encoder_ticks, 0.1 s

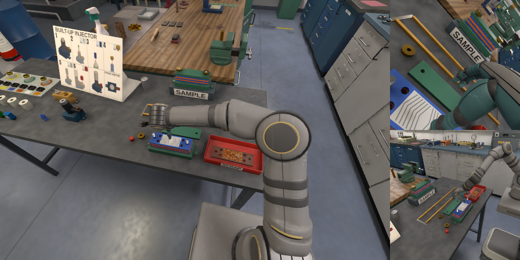R joints -8 41 63 97 -79 66 97, 407 362 106, -1 1 -100, 100 1 -1, 69, tips 13 -2 105, 18 80 106, 3 80 105. Torso joints 532. Base. Head 13 52. Camera 12 177 647, 60 14 -79, 23 -97 0
1960,2514,2764,3149,1151,2797,3156,69,13,-2,105,18,80,106,3,80,105,532,0,0,2048,2198,2641

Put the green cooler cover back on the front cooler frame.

1962,2579,2719,3066,1110,2767,3092,70,13,-2,105,18,80,106,3,80,105,532,0,0,2048,2200,2642
